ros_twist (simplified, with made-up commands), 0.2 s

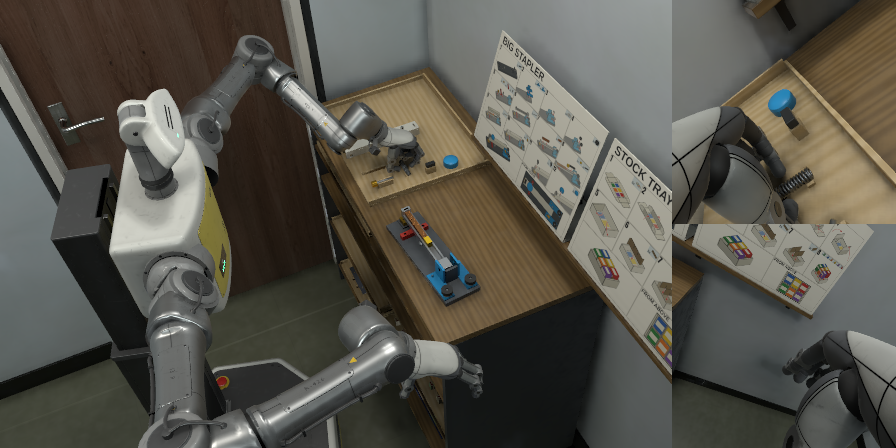R 532 -421 254, 0 0 -100, 100 -1 0, 104, tips 9 -10 133, 25 112 135, 7 113 135, -11 113 131. L 583 410 11, 0 -1 -100, -97 -25 0, 13, tips 16 -30 122, 18 -71 123, 7 -47 81, -11 -44 72. Base. Camera 442 -1109 1428, -3 69 -72, 99 -9 -13

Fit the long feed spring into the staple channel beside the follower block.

right_twist: {linear: {x: 0.000, y: 0.000, z: 0.000}, angular: {x: 0.00, y: 0.00, z: 0.00}}
right_gripper: {position: 0.104}
right_thumb: {thumb_x: 0.000, thumb_y: 0.000, thumb_z: 0.000}
right_index: {index_x: 0.000, index_y: 0.000, index_z: 0.000}
right_middle: {middle_x: 0.000, middle_y: 0.000, middle_z: 0.000}
right_ring: {ring_x: 0.000, ring_y: 0.000, ring_z: 0.000}
left_twist: {linear: {x: 0.001, y: 0.001, z: 0.002}, angular: {x: 0.00, y: 0.00, z: 0.00}}
left_gripper: {position: 0.007}
left_thumb: {thumb_x: 0.007, thumb_y: -0.019, thumb_z: 0.001}
left_index: {index_x: 0.001, index_y: 0.019, index_z: -0.003}
left_middle: {middle_x: 0.000, middle_y: 0.000, middle_z: 0.000}
left_ring: {ring_x: 0.000, ring_y: 0.000, ring_z: 0.000}
cmd_vel: {linear: {x: 0.000, y: 0.000}, angular: {z: 0.00}}
